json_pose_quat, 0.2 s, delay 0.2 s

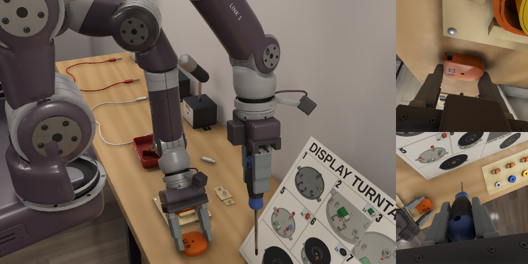R 365 -292 1120, -5 -20 -98, -33 -92 20, 33. L 330 -155 883, -11 -58 -81, 98 -18 0, 58. Base. Camera -80 -723 1589, 51 69 -52, 81 -58 1
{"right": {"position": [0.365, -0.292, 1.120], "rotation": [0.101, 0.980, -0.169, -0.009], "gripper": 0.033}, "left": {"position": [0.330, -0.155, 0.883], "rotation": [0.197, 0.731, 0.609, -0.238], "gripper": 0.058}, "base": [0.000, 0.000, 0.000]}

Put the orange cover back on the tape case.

{"right": {"position": [0.366, -0.292, 1.120], "gripper": 0.001}, "left": {"position": [0.331, -0.151, 0.916], "rotation": [0.198, 0.730, 0.609, -0.238], "gripper": 0.054}}
